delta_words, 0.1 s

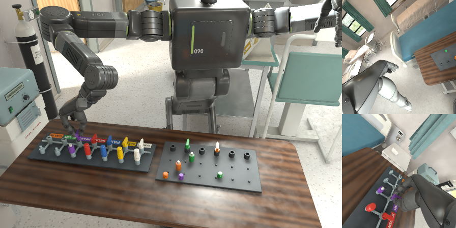R -299 540 671, 0 100 0, -99 0 15, 3, tips 15 36 124, 24 53 126, 7 55 125, -10 43 56, -22 42 51. L 440 250 743, 0 100 0, -9 0 100, 96, tips 15 12 123, 21 -106 124, 4 -106 125, -13 -107 122, -28 -104 102. Base. Camera 1476, 0 57 82, 100 0 0

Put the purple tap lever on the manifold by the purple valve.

R left 1 down 11 tipaway 0 close 3t503515495i498490496m499493496r500499500l501500500 L right 0
